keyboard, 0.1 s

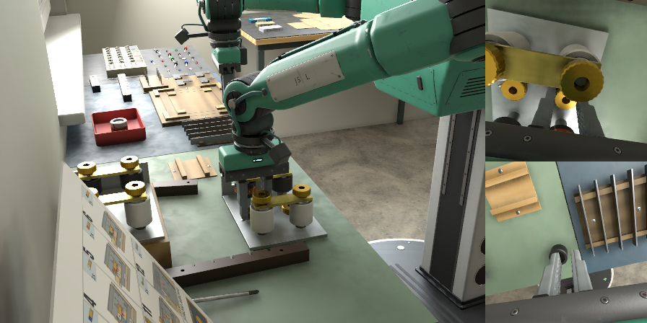R -45 381 1162, 1 100 -1, -18 1 98, 15. L 7 480 835, 0 100 0, -96 0 -27, 28. Base. Camera 504, -1 42 91, 100 3 0

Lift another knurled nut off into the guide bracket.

L> z12
